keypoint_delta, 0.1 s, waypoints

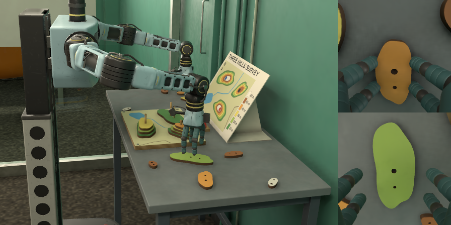R 100 644 1462, 0 100 0, 31 0 95, 78, tips 19 -47 131, 19 47 132, -19 47 131, -19 -47 131. L 98 686 2240, 0 100 0, -65 0 76, 36, tips 19 25 130, 19 -27 131, -19 -26 131, -19 26 131. Base. Camera 1521, 1 34 94, 100 -3 0

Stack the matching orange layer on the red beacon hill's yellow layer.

R500500500499500496502500505t500500500i500500500m500500501r500500501 L498453491509501490491501511t500474488i500542479m500540479r500461480 B500501500
